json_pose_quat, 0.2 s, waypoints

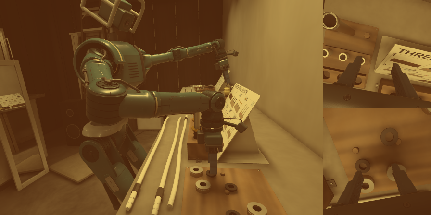R 443 -314 63, 0 1 -100, 1 -100 -1, 54. L 582 265 270, 25 0 -97, 0 -100 0, 56. Base. Camera 394 -874 388, -18 96 -23, 98 16 -7
{"right": {"position": [0.443, -0.314, 0.063], "rotation": [0.006, -1.000, -0.005, -0.002], "gripper": 0.054}, "left": {"position": [0.582, 0.265, 0.270], "rotation": [0.001, 0.992, -0.002, 0.128], "gripper": 0.056}, "base": [0.000, 0.000, 0.000]}

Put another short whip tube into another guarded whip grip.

{"left": {"position": [0.607, 0.310, 0.261], "rotation": [0.001, 0.991, -0.002, 0.132]}}
